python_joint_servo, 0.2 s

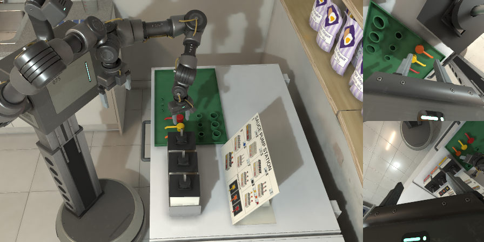R joints 136 -4 -87 112 -68 41 -145, 314 49 541, 0 0 -100, 0 100 0, 110. L joints 94 53 -125 124 -62 -15 -53, 386 353 184, 1 0 -100, -49 -87 0, 54. Torso joints 936. Base. Camera 1050 -587 1434, -39 55 -74, 82 58 0
right.servo_j([2.374, -0.067, -1.523, 1.955, -1.184, 0.722, -2.525])
right.gripper.move(0.110)
left.servo_j([1.642, 0.928, -2.177, 2.164, -1.076, -0.266, -0.923])
left.gripper.move(0.054)
torso.move(0.936)
base.move(0.000, 0.000, 0.000)

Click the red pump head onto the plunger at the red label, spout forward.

right.servo_j([2.375, -0.069, -1.523, 1.953, -1.185, 0.722, -2.524])
left.servo_j([1.518, 1.057, -2.145, 2.137, -1.038, -0.347, -0.754])
torso.move(0.937)
base.move(0.000, 0.000, 0.001)
